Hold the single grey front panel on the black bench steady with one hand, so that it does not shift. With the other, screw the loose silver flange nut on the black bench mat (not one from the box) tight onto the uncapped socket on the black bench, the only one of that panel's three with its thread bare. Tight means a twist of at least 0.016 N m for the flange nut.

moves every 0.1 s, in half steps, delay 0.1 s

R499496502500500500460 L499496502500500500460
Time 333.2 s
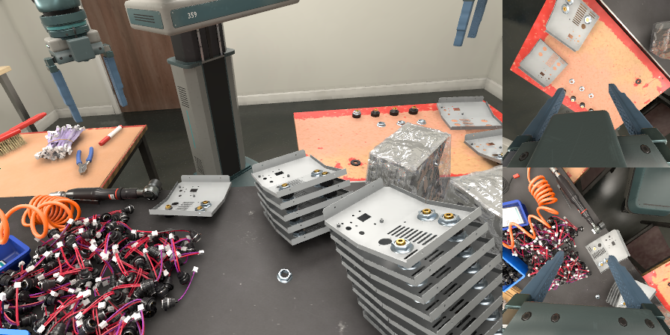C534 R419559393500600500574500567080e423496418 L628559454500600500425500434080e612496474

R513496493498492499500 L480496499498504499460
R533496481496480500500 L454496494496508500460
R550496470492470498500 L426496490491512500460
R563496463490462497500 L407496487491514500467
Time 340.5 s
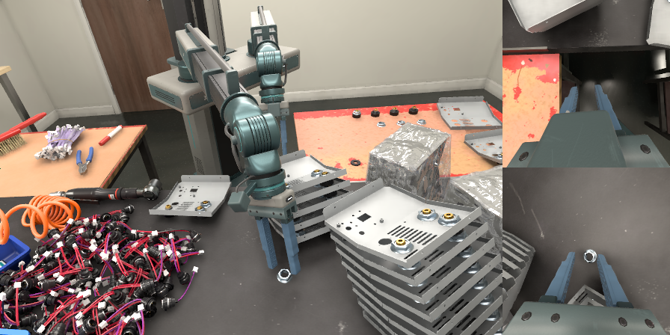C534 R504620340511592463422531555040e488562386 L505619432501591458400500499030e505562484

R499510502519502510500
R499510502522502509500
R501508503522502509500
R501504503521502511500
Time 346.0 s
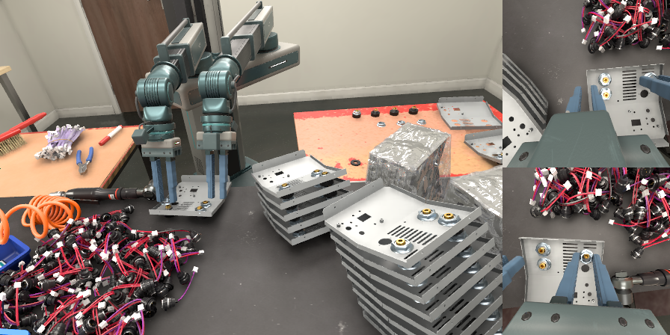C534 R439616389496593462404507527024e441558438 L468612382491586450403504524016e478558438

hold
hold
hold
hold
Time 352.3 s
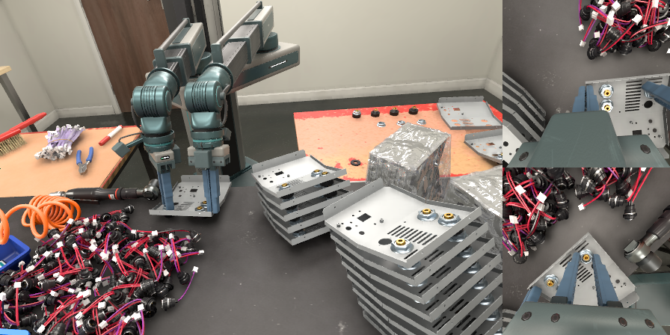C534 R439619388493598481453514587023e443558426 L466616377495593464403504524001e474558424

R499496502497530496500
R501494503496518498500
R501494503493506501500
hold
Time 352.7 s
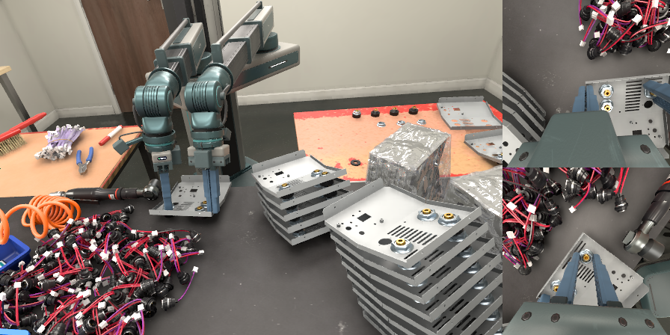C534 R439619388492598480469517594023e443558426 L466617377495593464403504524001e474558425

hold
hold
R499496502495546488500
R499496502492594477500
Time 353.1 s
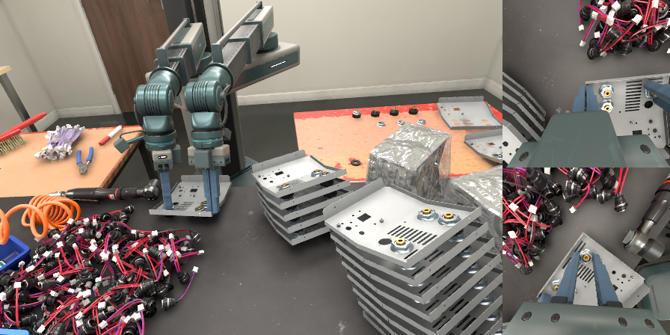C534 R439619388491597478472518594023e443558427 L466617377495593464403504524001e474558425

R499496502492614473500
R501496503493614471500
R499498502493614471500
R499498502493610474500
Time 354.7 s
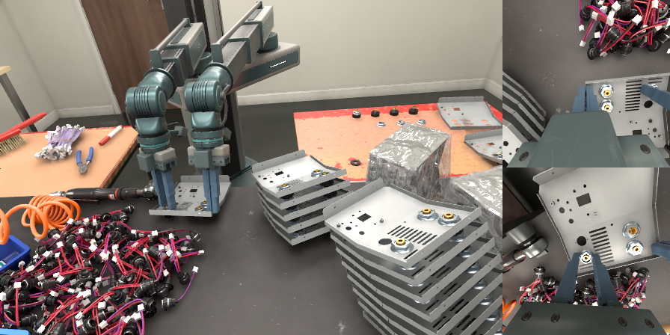C534 R439619388498598481573488433024e440558425 L466616377495593464403504524001e474558425

R500496504499566484500
R500496504501526494500
hold
hold
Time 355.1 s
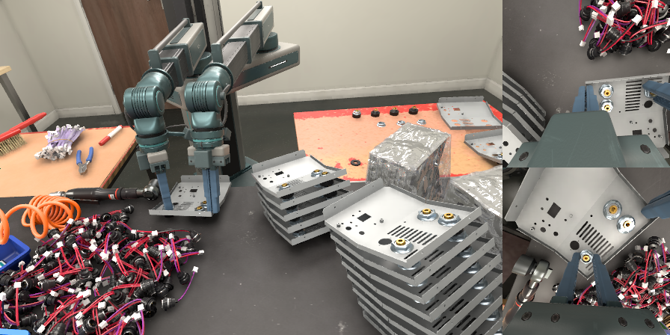C534 R439620388499598481539483410024e439558425 L466616377495593464403504524001e474558425

R501496503500500500500
hold
hold
hold
R499496502500498500510
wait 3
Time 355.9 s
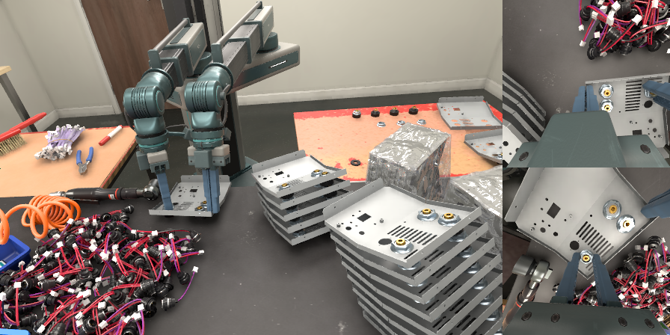C534 R439620388500598481539483409024e439558425 L466616377495593464403504524001e474558425

hold
R501496503
R501496503499496502500
R501496503501464507500
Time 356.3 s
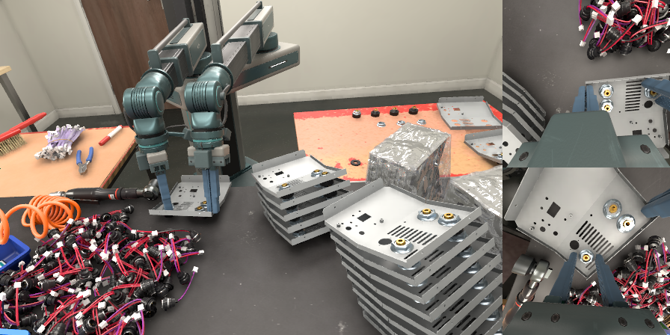C534 R439620388500598481539483410034e439558425 L466616377495593464403504524001e474558425

R500496504501422514500
R500496504501400519500
R501496503502392522500
R501496503502392522500
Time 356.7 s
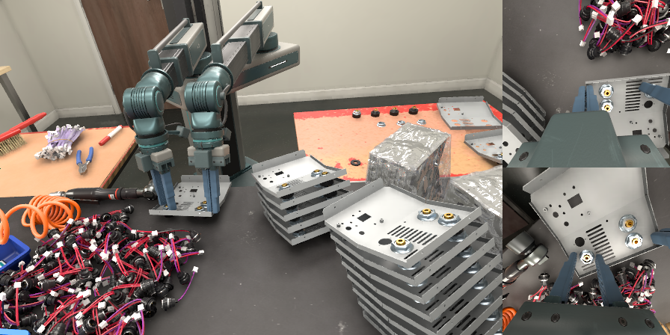C534 R439620388500598481577488437034e439558425 L466616377495593464403504524001e474558425

R501496503500392521500
R501496503500392521500
R501496503500394521500
R501496503500394521500
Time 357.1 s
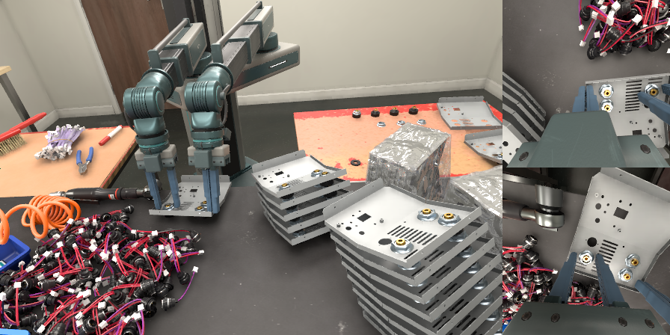C534 R439620388500598482599503512034e439558425 L466616377495593464403504524001e474558425

R499496502500394521500
R499496502500392521500
R501496503500392521500
R501496503500392521500
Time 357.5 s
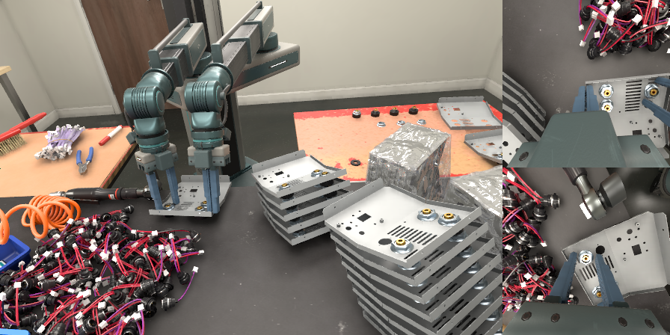C534 R439620388499598482561515578034e439558425 L466616377495593464403504524001e474558425

R501496503500392521500
R501496503500394521500
R501496503502394522500
R501496503502392522500
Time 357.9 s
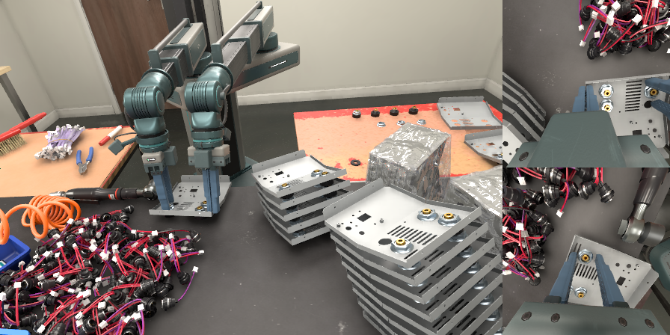C534 R439620388500598482485518597034e439558425 L466616377495593464403504524001e474558425

R499496502501394519500
R499496502501394519500
R501496503501394519488
R501496503500428513500
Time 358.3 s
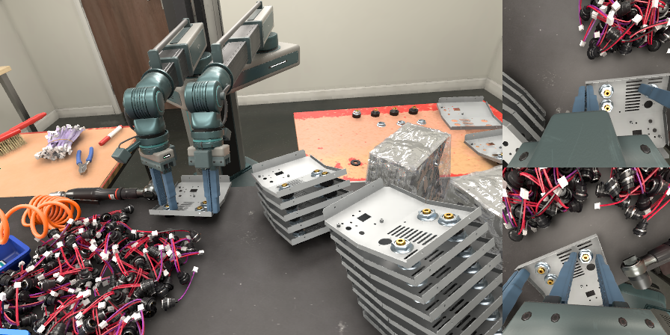C534 R439620388499598482413508549034e439558425 L466616377495593464403504524001e474558425

hold
hold
R501496503500500500493
hold
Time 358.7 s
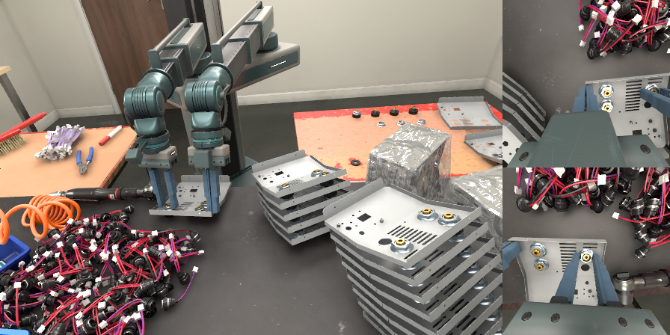C534 R439620388499598482404505528024e439558425 L466616377495593464403504524001e474558425

R501496503500502500500
R501496503499536493500
R501496503499578486506
R499496502499600481500
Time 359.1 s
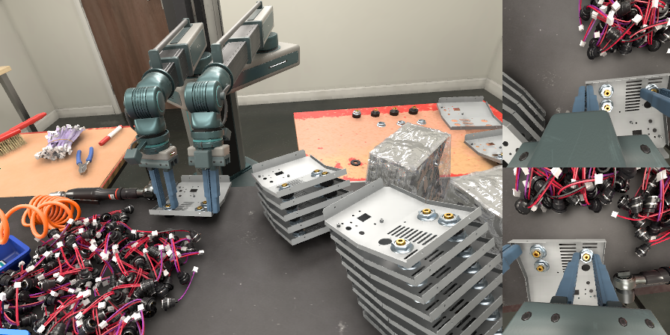C534 R439620389499598482408506538023e439558425 L466616377495593464403504524001e474558425

R499496502500604479500
R499496502500606479500
R499496502499608481500
R498496504500608482500
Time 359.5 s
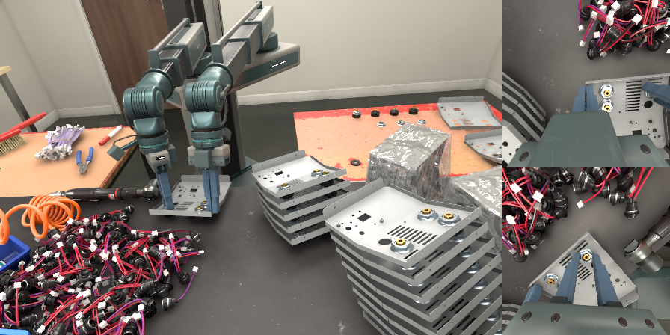C534 R439620388500598482460517590024e439558425 L466616377495593464403504524001e474558425

R500496504501608480500
R500496504500608479500
R500496504500608479500
R500496504501606480500
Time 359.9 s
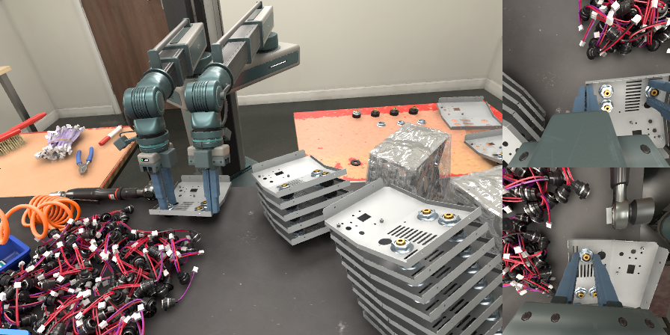C534 R439620388500598481539517591024e439558425 L466616377495593464403504524001e474558425

R500496504501606480500
R500496504501608480500
R500496504500608479500
R500496504500606479500
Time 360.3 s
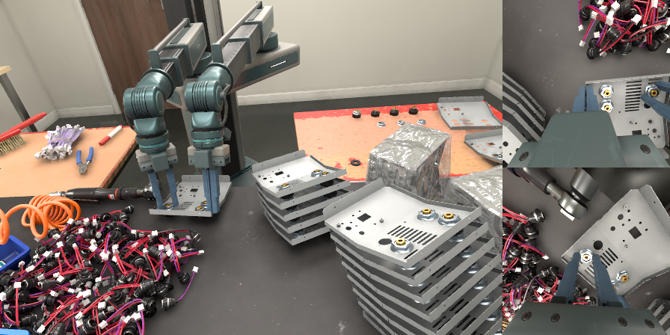C534 R439620388500598482593507536024e439558425 L466616377495593464403504524001e474558425

R500496504501606480500
R502496505501608480500
R502496505500606479500
R503496504500608479500
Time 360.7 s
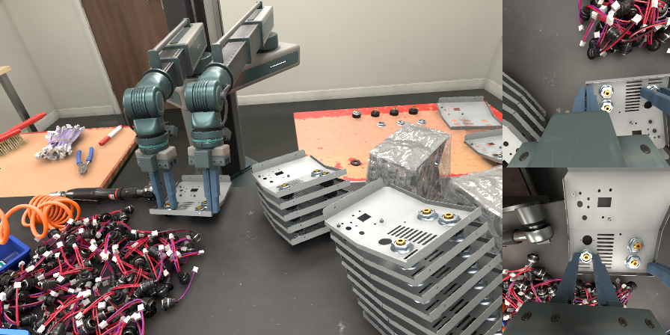C534 R439620388499598482591493459024e439558425 L466616377495593464403504524001e474558425

R501496503500606479500
R501496503500572487500
R501496503500530496500
hold
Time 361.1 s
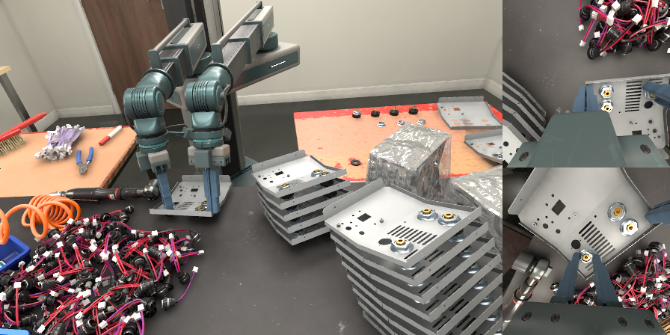C534 R439620389500598482542484411024e439558425 L466616377495593464403504524001e474558425

hold
R501496503501498498510
hold
R501496503500500500500
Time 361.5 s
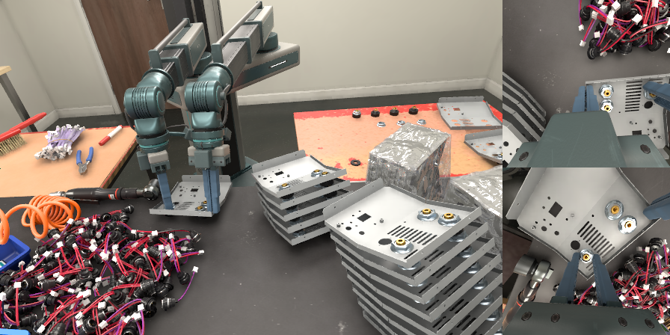C534 R439620389499598482540484410024e439558425 L466616377495593464403504524001e474558425

hold
R499496502500498500500
R499496502499464506500
R501496503500422513500
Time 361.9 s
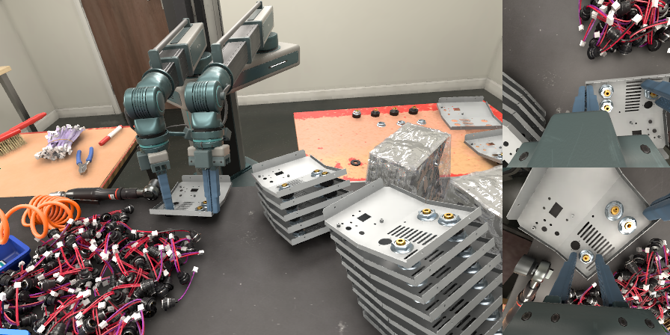C534 R439620389500598482540484410034e439558425 L466616377495593464403504524001e474558425

R502496501500400518500
R500496500500394521500
R499496502500394521500
R501496503500394521500
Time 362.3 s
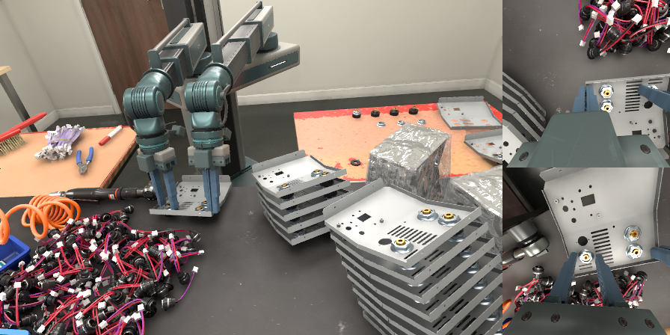C534 R439620388500598482589492454034e439558425 L466616377495593464403504524001e474558425

R501496503501394519500
R501496503501394519500
R501496503500392521500
R501496503499392520500
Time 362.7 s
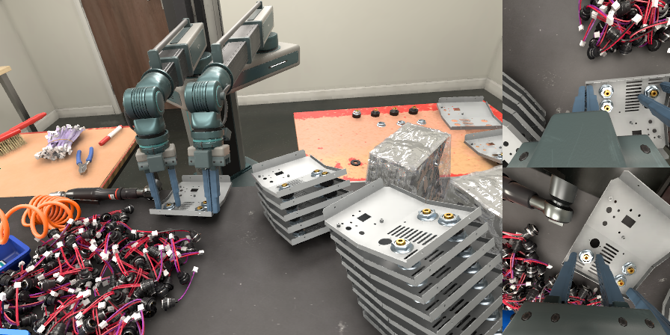C534 R439620389500598482595506531034e439558425 L466616377495593464403504524001e474558425

R499496502499394520500
R499496502500394521500
R501496503500392521500
R501496503500392521500
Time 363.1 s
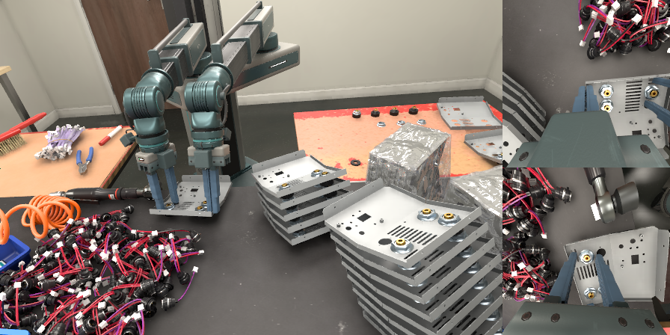C534 R439620389500598482544516588034e439558425 L466616377495593464403504524001e474558425

R501496503499392520500
R502496501499394520500
R499496502500394521500
R499496502500392521500
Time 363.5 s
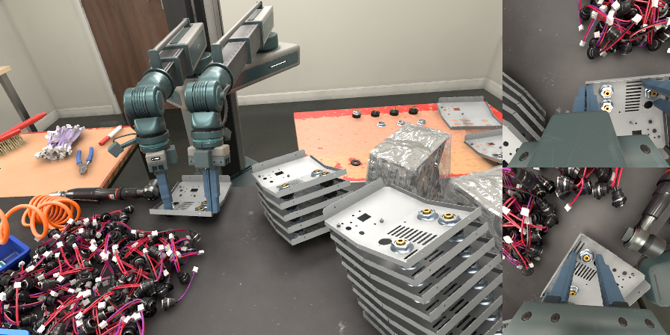C534 R439620389500598481465517592034e439558425 L466616377495593464403504524001e474558425

R501496503500392521500
R501496503499396520488
R501496503500428513500
hold
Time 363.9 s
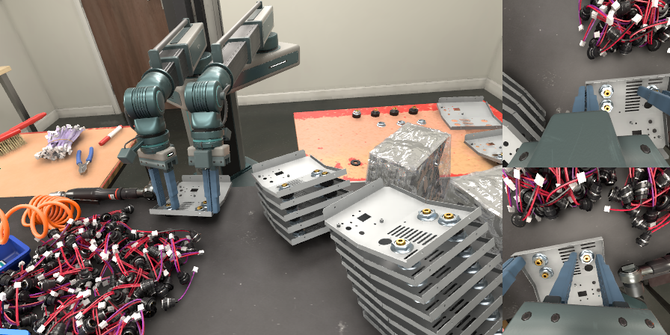C534 R439620389500598481409508540034e439558425 L466616377495593464403504524001e474558425

hold
R500496500500500500500
R502496501500500500496
hold
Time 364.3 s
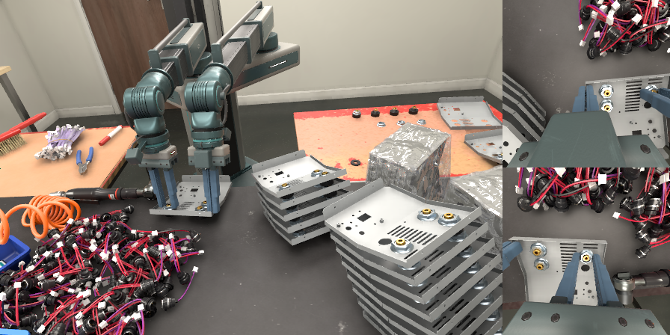C534 R439620389500598482404505528024e439558425 L466616377495593464403504524001e474558425

hold
R499496502498502499500
R499496502499536493500
R501496503499578484500
R501496503500600479500
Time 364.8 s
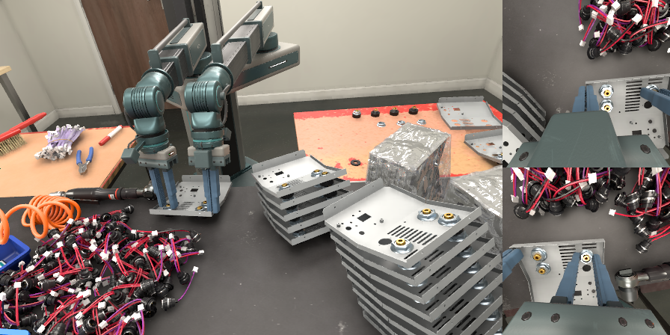C534 R439620389500598482411509545023e439558425 L466617377495593464403504524001e474558425

R501496503500606479500
R501496503501606480500
R501496503501608480500
R501496503500608479500
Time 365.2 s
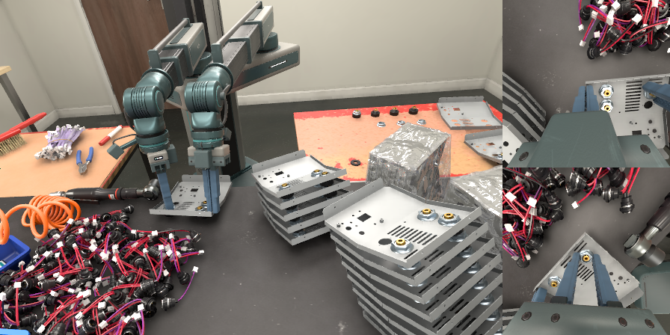C534 R439620389500598482480518596024e439558425 L466616377495593464403504524001e474558425

R499496502500606479500
R499496502500606479500
R499496502501608480500
R501496503501608480500
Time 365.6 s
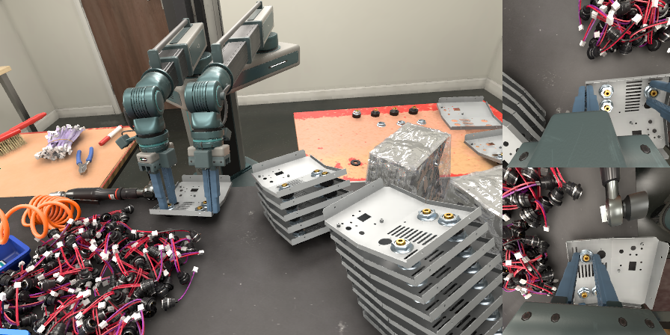C534 R439620389501598481548516586024e439558426 L466617377495593464403504524001e474558425

R501496503500606479500
R502496501500608479500
R502496501500606479500
R500496500499584484500
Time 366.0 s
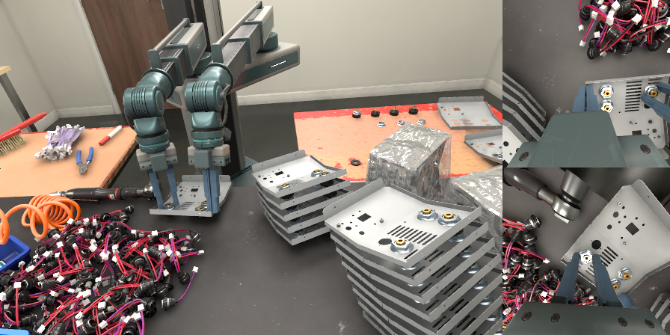C534 R439620389500598482596505526024e439558425 L466616377495593464403504524001e474558425

R499496502498554490500
R499496502499538493500
R501496503499536493500
R501496503501536494500
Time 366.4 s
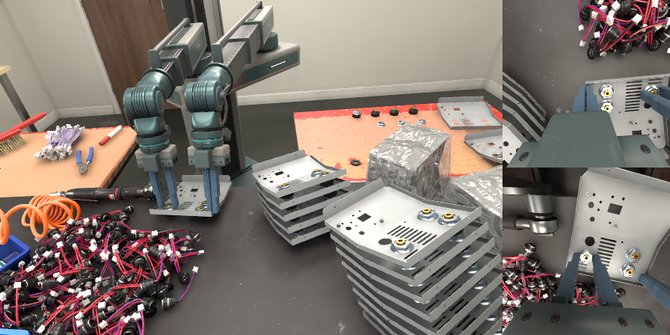C534 R439620389500598481599497486023e439558426 L466616377495593464403504524001e474558425

R501496503501538494500
R499496502499558488500
R499496502499586484500
R499496502500602479500
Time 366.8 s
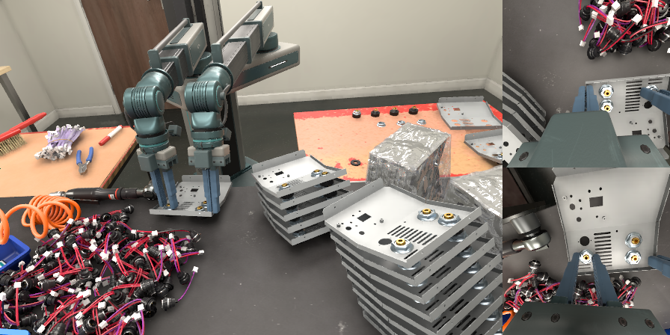C534 R439620389500598481581489442023e439558425 L466616377495593464403504524001e474558425

R502496501500604479500
R501496503500574487500
R501496503500530496500
hold
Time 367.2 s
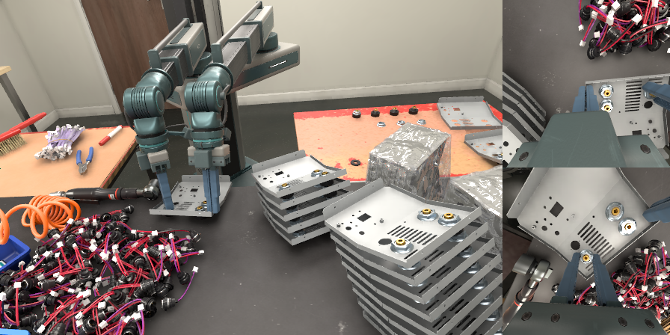C534 R439620389500598482540483410023e439558425 L466616377495593464403504524001e474558425

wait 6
R501496503500500500510
hold
hold
hold
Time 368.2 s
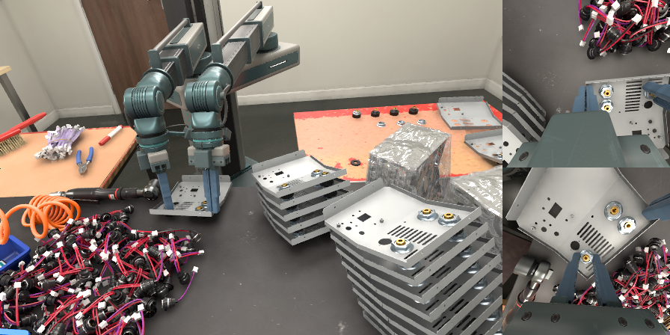C534 R439620389500598482540483410025e439558425 L466616377495593464403504524001e474558425

R499496502499484502500
R499496502499442511500
R499496502500408518500
R501496503500396521500
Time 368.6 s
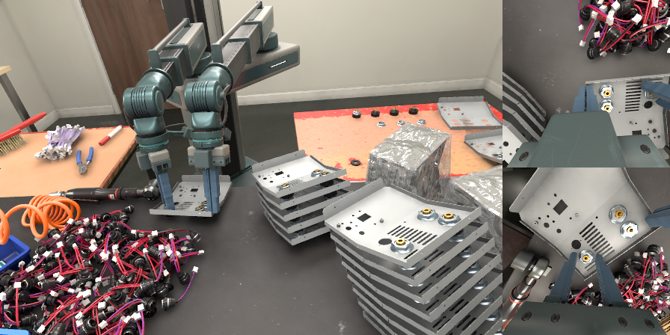C534 R439620389500598481556484419033e439558426 L466617377495593464403504524001e474558425

R501496503500394521500
R501496503500394521500
R501496503500394521500
R499496502500394521500
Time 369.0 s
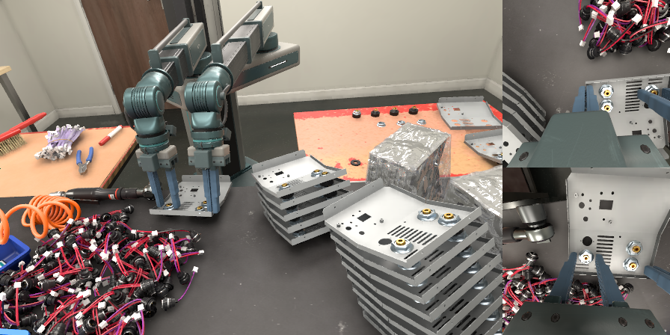C534 R439620389500598482598496482033e439558426 L466617377495593464403504524001e474558425

R499496502500394521500
R499496502500394521500
R502496501500392521500
R502496501500392521500
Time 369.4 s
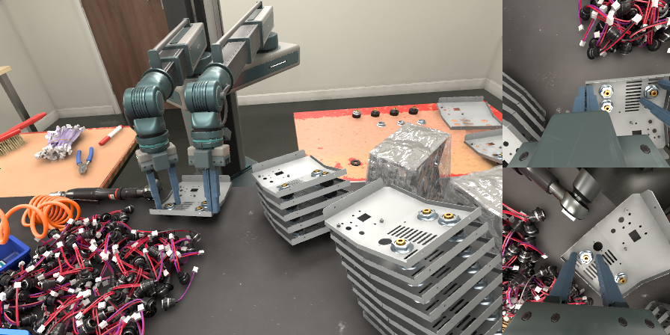C534 R439620389500598482582510557033e439558425 L466617377495593464403504524001e474558425

R501496503499392520500
R499496502499392520500
R499496502500394521500
R501496503500394521500
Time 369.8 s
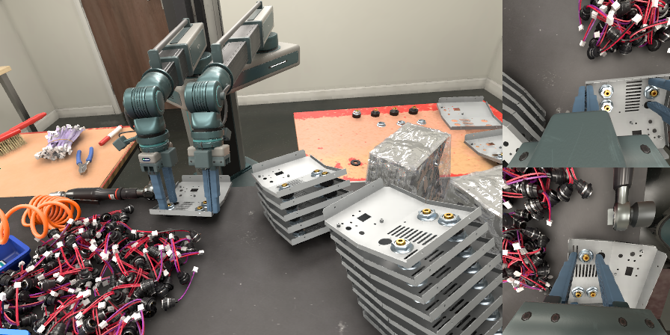C534 R439620389500598482515518597033e439558425 L466617377495593464403504524001e474558425

R501496503500394521500
R501496503500394521500
R499496502500392521500
R499496502500392521500
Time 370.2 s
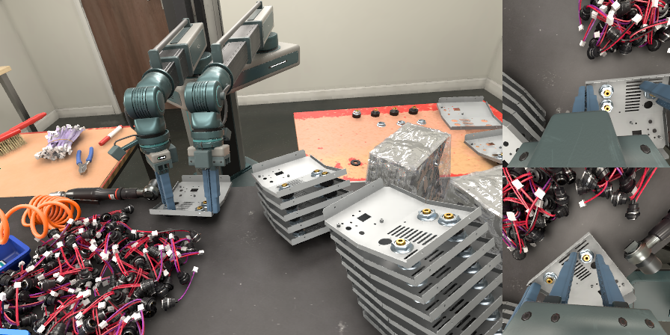C534 R439620389500598482439514578033e439558425 L466617377495593464403504524001e474558425

R499496502501410516488
R501496503500450509500
R501496503498484504500
hold
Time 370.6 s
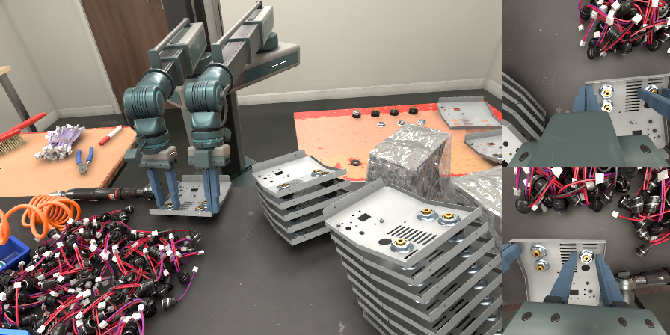C534 R439620389500598482404505528033e439558425 L466617377495593464403504524001e474558425

hold
R499496502500500500496
R499496502500516496500
R501496503499558488500
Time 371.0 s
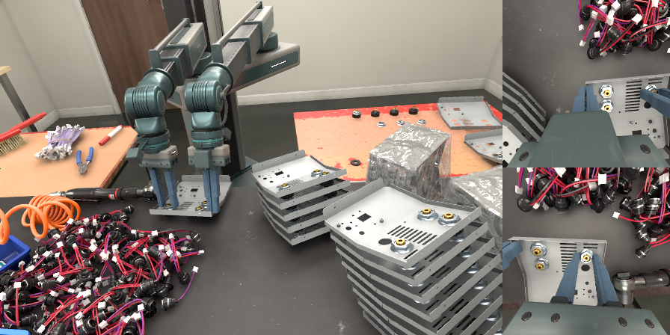C534 R439620389499598482404505528023e439558425 L466617377495593464403504524001e474558425

R501496503499592484500
R501496503499604481500
R499496502500608479500
R499496502500608479500
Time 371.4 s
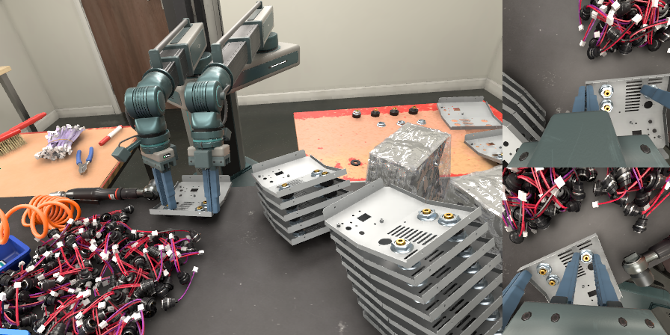C534 R439620389500598481435514575023e439558426 L466617377495593464403504524001e474558425

R499496502500606479500
R501496503500608479500
R501496503500606479500
R501496503500608479500
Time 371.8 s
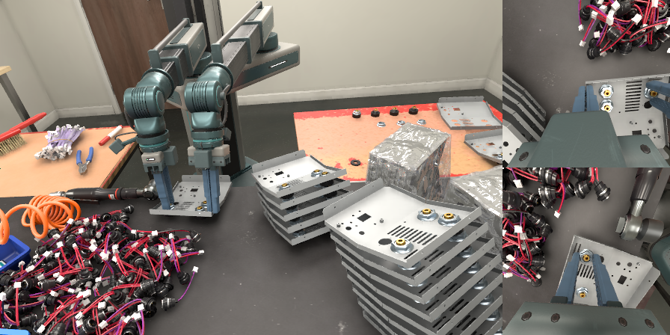C534 R439620389500598482510518598023e439558425 L466616377495593464403504524001e474558425

R501496503500606479500
R501496503500608479500
R499496502500606479500
R499496502500608479500
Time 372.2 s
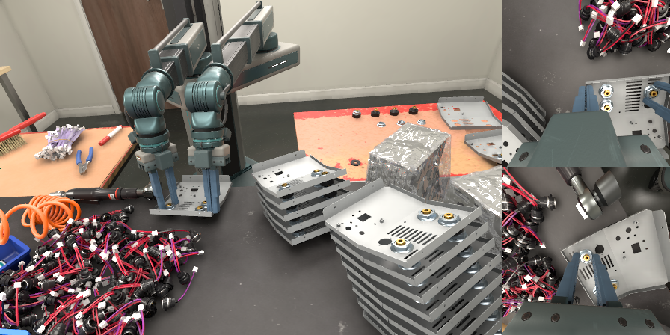C534 R439620389500598481578511561023e439558426 L466616377495593464403504524001e474558425

R499496502500608479500
R501496503500606482500
R501496503500608479500
R502496501500606479500
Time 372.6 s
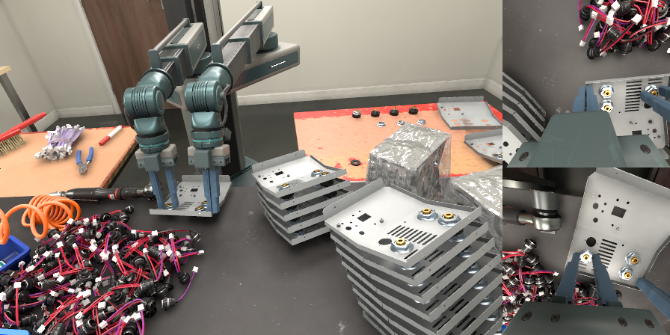C534 R439620389499598482597496477023e439558426 L466616377495593464403504524001e474558425

R499496502500606479500
R499496502500608479500
R501496503499590484500
R501496503500550491500
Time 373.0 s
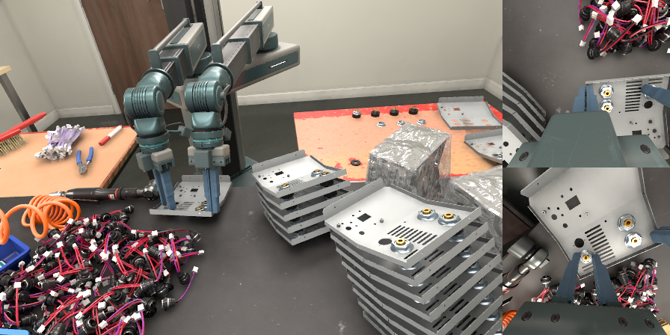C534 R439620389500598482559485421023e439558425 L466616377495593464403504524001e474558425

hold
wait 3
R501496503500500500510
hold
hold
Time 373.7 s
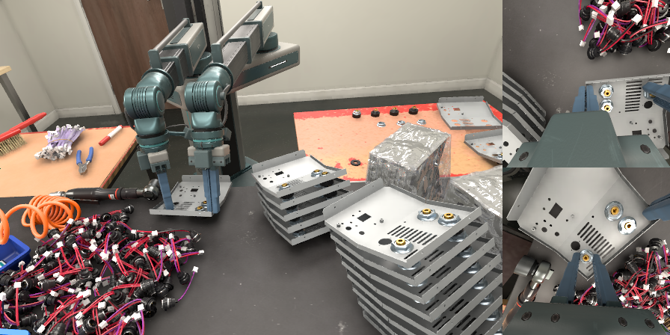C534 R439620389500598482540484410023e439558425 L466616377495593464403504524001e474558425

hold
hold
hold
R500496500498484504500
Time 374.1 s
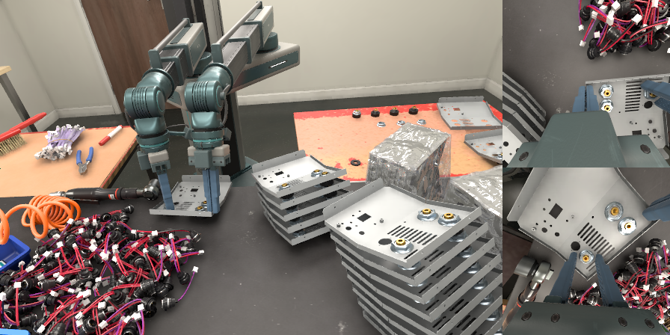C534 R439620389500598482540484410033e439558425 L466616377495593464403504524001e474558425

R500496500499444511500
R499496502500408518500
R499496502500394521500
R501496503500392521500
